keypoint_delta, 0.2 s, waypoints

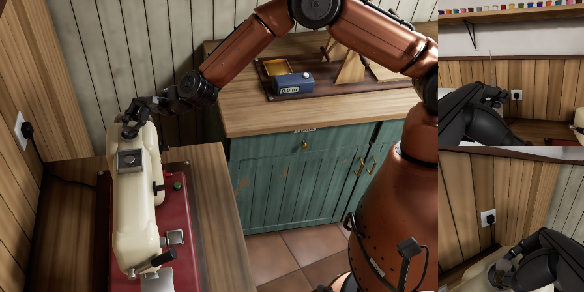R -219 711 731, -58 72 -38, -56 0 83, 9, tips 12 23 104, 13 54 106, 5 37 56, -8 34 51. L 123 593 243, -62 59 52, 75 25 61, 81, tips 13 10 103, 18 -89 104, 3 -89 105, -11 -90 102. Camera 979, 0 73 69, 100 0 0

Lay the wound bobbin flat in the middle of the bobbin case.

R507476496494501508505501492t500508498i501492498m500500499r500500499 L500500500500500500501500500
